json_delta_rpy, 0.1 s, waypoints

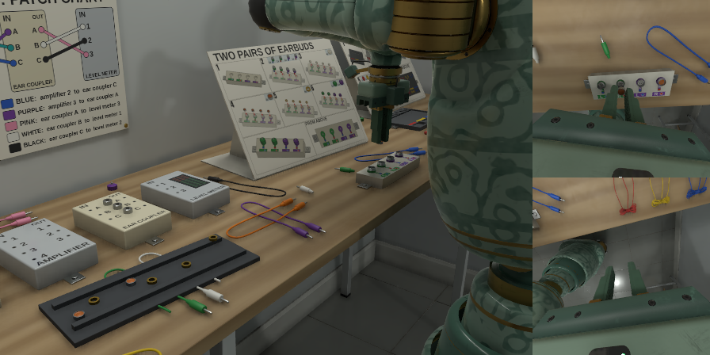R 308 -415 193, 1 1 -100, 26 -97 -1, 25. L 374 -21 89, -1 1 -100, -4 -100 -1, 14. Base. Camera -366 832 405, 76 -55 -35, -59 -81 0

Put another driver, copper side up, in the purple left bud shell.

{"right": {"position": {"x": 0.0, "y": 0.2, "z": 0.3}, "rotation": {"roll": 0.1, "pitch": 0.0, "yaw": 0.0}}, "left": {"position": {"x": 2.5, "y": -37.8, "z": -15.4}, "rotation": {"roll": -0.3, "pitch": -0.4, "yaw": 2.0}, "grip": 0.11}, "base": {"forward": 0.2, "left": -0.2, "turn_left": 0.0}}
